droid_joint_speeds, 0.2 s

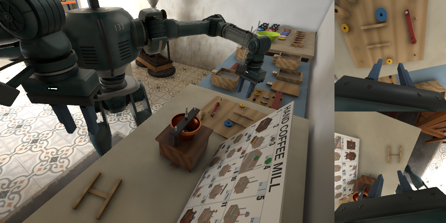R joints 108 27 -89 83 -75 102 87, 496 -118 273, 0 -1 -100, -50 -86 1, 40. L joints 118 92 -120 99 89 -89 100, 356 522 104, -1 0 -100, -100 -6 1, 42. Torso joints 356. Base. Camera 804 -62 512, -72 32 -62, 42 91 -2

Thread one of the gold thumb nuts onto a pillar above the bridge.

[0.00, 0.00, 0.00, 0.01, 0.00, 0.00, 0.00, 0.64, -0.20, 0.03, -0.11, -0.22, -0.01, 0.30, 0.01, 0.61, 0.000, 0.000, 0.000, 0.00]
